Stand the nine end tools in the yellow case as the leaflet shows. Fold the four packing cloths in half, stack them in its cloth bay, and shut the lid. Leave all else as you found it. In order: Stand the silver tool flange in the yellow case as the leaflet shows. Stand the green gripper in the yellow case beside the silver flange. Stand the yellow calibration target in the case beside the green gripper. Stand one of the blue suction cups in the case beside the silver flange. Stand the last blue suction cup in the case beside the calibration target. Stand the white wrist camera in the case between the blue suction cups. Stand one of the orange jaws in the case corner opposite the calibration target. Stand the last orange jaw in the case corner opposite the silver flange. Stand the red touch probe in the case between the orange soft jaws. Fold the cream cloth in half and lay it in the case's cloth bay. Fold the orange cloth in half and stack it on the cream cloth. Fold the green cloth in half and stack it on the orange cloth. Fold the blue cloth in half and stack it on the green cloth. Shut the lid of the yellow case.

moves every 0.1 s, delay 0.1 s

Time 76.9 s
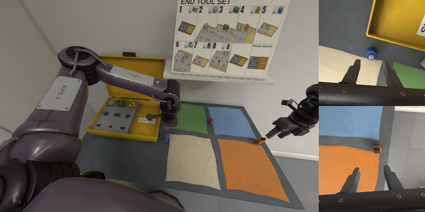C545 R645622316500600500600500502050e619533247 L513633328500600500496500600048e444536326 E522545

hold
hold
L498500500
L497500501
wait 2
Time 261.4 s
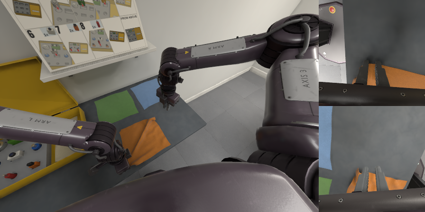C552 R513623339500600500577501436014e579527316 L461650274501600500449500586014e398540275 E485552

L496501494
R500499498
R500499499500499500500
hold
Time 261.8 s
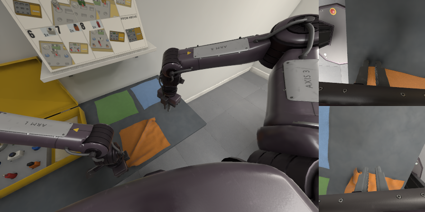C552 R514623338500600500577500436014e580527316 L460650272501600500449500586014e396542273 E485552

hold
R500500496500501500500 L498497497
R500500494 L498492497
R500500492500502500500 L498485499
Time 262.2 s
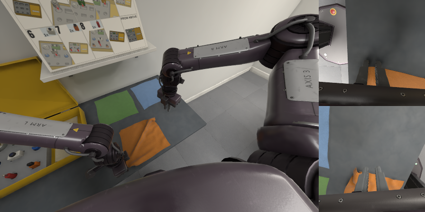C552 R514623338500600500577500437014e580528316 L460650272500600500449500586014e396542273 E485552

R500500490 L498480501
R500501488500503500500 L497476503
R501501487500504500500 L495474504
R501501486500503500500 L492475509
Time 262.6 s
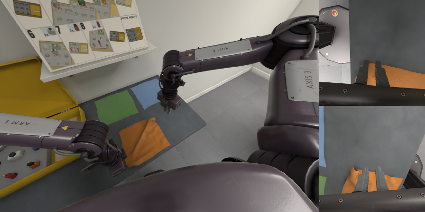C552 R514623334500600500575500434014e581528316 L458641273500600500449500586014e394537270 E485552

R500501486500503499500 L490478513e493483484
R500501486500503499500 L489481516
R500501486500503500500 L488483518
R500501486500503500500 L487486519
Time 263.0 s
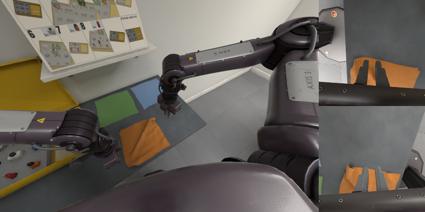C552 R514624328500600500572500430014e582529316 L454631278500600500449500586014e390530263 E485552

R500501485500503500500 L486488520
R501501486500503500500 L486491521
R501501487500503500500 L486493521500500501500
R500501488500503500500 L488494518
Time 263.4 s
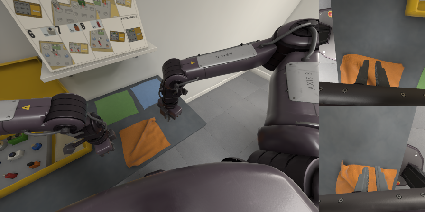C552 R514625322500600500568500427014e583529316 L448626288501600500449501586014e387528257 E485552

R500500490 L491496515
R501500493500501500500 L493498511
R501500495500501500500 L495499506
L498499502
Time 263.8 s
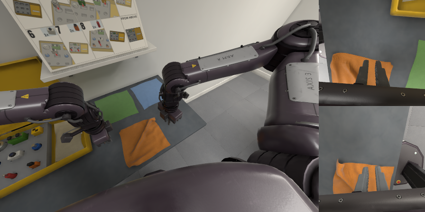C552 R514625319501600500566500425014e583530316 L444624294500600500449500586014e387527257 E485552

hold
hold
R499500496500501500510 L503500502500500500510
R497501493500502500500 L505501506e506497508
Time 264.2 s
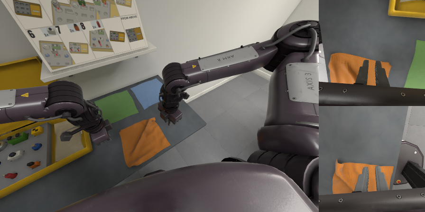C552 R514625318501600500566500425014e583530316 L443624295500600500449500586014e387528257 E485552

R495503489500503500500e493500503 L507503510
R494505486500504501500e492500503 L509504514
R493508483500505501500 L510507516
R493510481500506500500 L511508518
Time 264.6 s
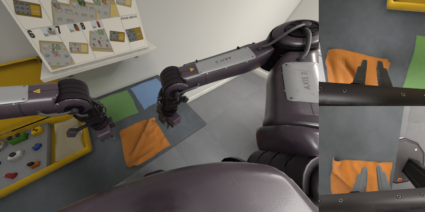C552 R513626314500600500563500422019e580530317 L445625299500600499449500586020e391527262 E485552

R493511481500506500500 L512510518
R493512482500505500500 L512512518
R494515484500504500500 L510515516
R495517486500504500500 L509517513501500499500
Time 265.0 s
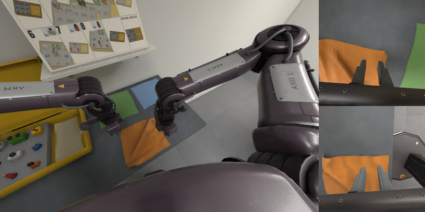C552 R509632306500600500555500417024e575533319 L451631308500600499449500586024e397529270 E485552

R496518488500503501500 L508519510
R497519490 L507520508
R499520493500501500500 L506522505
R500521496e491511503 L504522502e509511510
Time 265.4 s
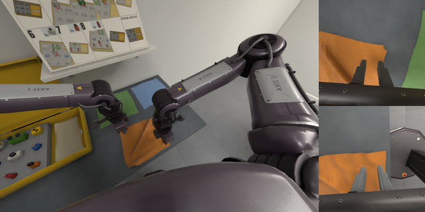C552 R507639301499600500552500414024e570539322 L454638313500600500449500586024e401535275 E485552

R500518497 L502520500
R501514498 L500516499
R500510499 L500511499
R500507499 L500506499
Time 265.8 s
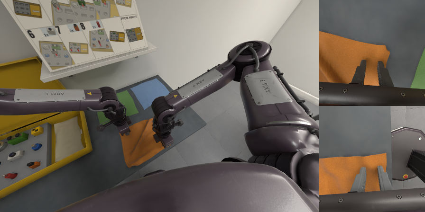C552 R507648300500600500551500414024e567543323 L455648314500600500449500586024e403539278 E485552

L500502499
hold
hold
L498501499500499500500
L495501500
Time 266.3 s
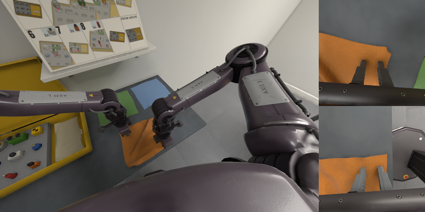C552 R507650300500600500551500414024e567544323 L455650314500600500449500586024e403540279 E485552

L493500500500498500500
L493500500
L494501500500499501500
L494501500500498501500
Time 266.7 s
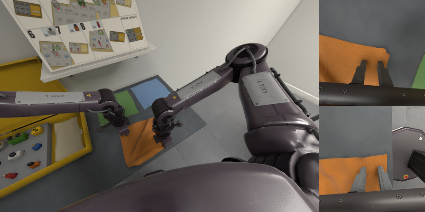C552 R507650300500600500551500414024e567544323 L453650315501600500447500585023e402540278 E485552

L493500500
L492500500
L493501500500498500500
L494500500
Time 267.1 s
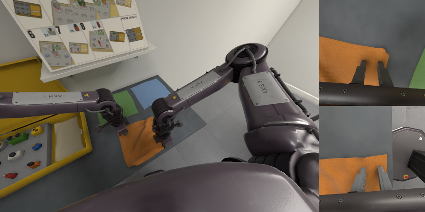C552 R507650300500600500551500414024e567544323 L451650315500600500446500584023e401540277 E485552

L493500499
L493501500499499500500
L494501500499498500500
L494500500500498501500
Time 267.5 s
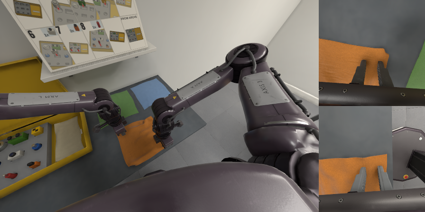C552 R507650300500600500551500414024e567544323 L448650315501600500444500583023e399540276 E485552

L493501500500498501500
L493501500500498500500
L493500499
L494501499500498500500
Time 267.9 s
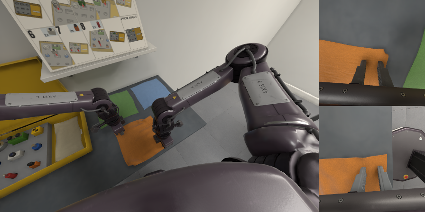C552 R507650300500600500551500414024e567544323 L446650316500600500442500581023e398541275 E485552

L494501500
L494501500
L495501500500499501500
hold
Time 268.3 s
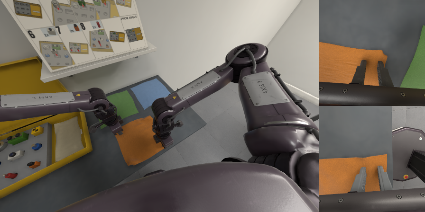C552 R507650300500600500551500414024e567544323 L444650316501600500440500580023e397541274 E485552

hold
R501496500 L499497499e502496501
R501491500 L498492499e502493500
R500485500501499500500 L499485499500502500500
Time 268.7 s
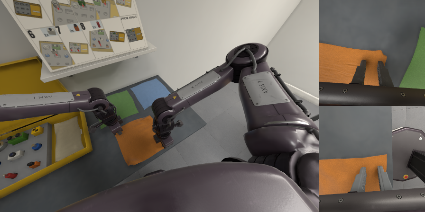C552 R507650300500600500551500414024e567544323 L443650316500600500440500580023e397540273 E485552

R501480500 L500480498
R501476502 L499477497500502500500
R501474505 L499475496500503500500
R500475510 L500476492500503500500
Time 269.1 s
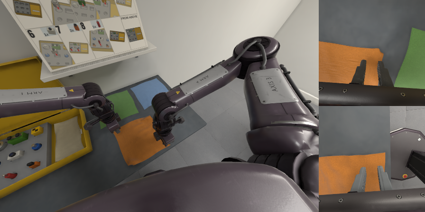C552 R507641301500600500552500414024e570539322 L442642315500600500442500581024e396535271 E485552

R498477516e506484495 L503478487500503500500
R496480520 L504480483
R496484522 L506483480499502500500
R496487523 L507486479499502500500e498491493
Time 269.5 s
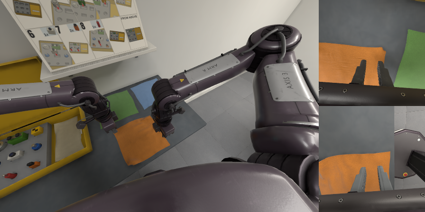C552 R506631307500600500552500414024e573532320 L443632310500600500445500584024e393530266 E485552

R495489523 L508488479500502500500e499492494
R496492521 L507491481e498495495
R497494517 L506493484500501500500
R498496512 L504495487
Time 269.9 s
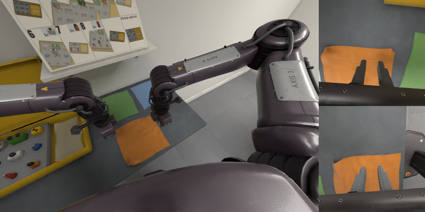C552 R504627317500600500552500414024e573530319 L446627303500600500447500585024e391527262 E485552

R498498508 L503497492
L502498496
hold
hold
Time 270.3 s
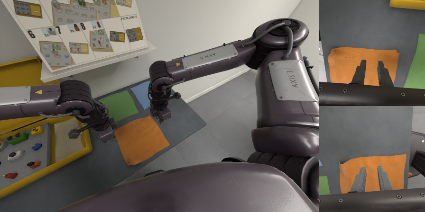C552 R503626322500600500552500415024e572530319 L447626298500600500448500585024e391527261 E485552

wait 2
R499501499500500500516 L503502499500500500517
R496503498 L505504498
R493506497 L508505497
R491508497 L511507497
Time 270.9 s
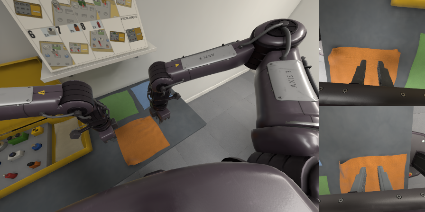C552 R503626322500600500552500414024e571530319 L448626298500600500448500585024e391527262 E485552

R490510496 L512510497
R489512496 L512512497
R490514496500499500500 L512514496
R491514497 L511515497
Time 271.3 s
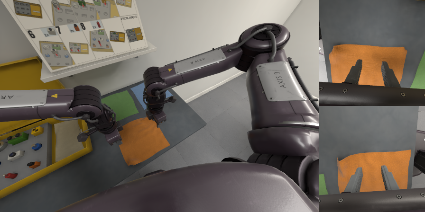C552 R498631320500600500552500415040e566533321 L453631297500600500448500585041e394529267 E485552

R493515497 L510516497
R495516497 L507516498
R497517498 L504517499e508508509
R499517499e494509502 L502517499
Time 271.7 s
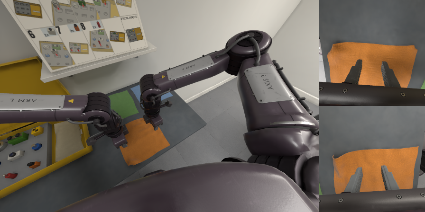C552 R495637319500600500553500415040e561537322 L457637296500600500448500585041e397533272 E485552

R500518499e495508502 L501517499
R500517499e494507501 L501517498
R501514499e496509501 L500515499
R501511499e497508501 L500512499
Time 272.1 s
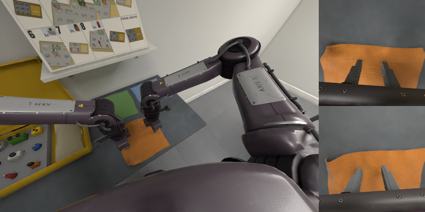C552 R494646319500600500553500415040e558540323 L458646296500600500448500585041e399537275 E485552

R500508499 L500508500
R500505499 L500505499
hold
L501501499500500501497
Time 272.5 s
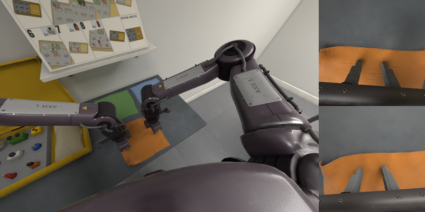C552 R494650319500600500553500415040e558543323 L458649296500600500448500585041e400539276 E485552

L501501499500500501509
L500501499500500500490
hold
L500501499
